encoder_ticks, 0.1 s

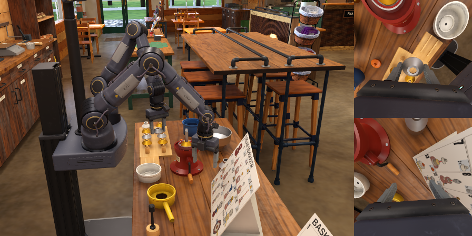R joints -6 48 -19 89 -9 42 -54, 522 -260 882, 0 0 -100, 80 -60 0, 89. L joints -25 38 2 124 -38 33 -3, 334 65 907, 0 0 -100, -90 -43 0, 57. Torso joints 563. Base. Camera 272 -1530 1602, 9 93 -37, 99 -11 -2
1981,2589,1828,3065,1951,2527,1432,89,1769,2482,2071,3461,1617,2421,2011,57,563,0,0,2048

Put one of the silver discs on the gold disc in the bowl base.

1981,2589,1828,3065,1951,2527,1433,89,1769,2492,2129,3326,1685,2552,1959,51,563,0,0,2048
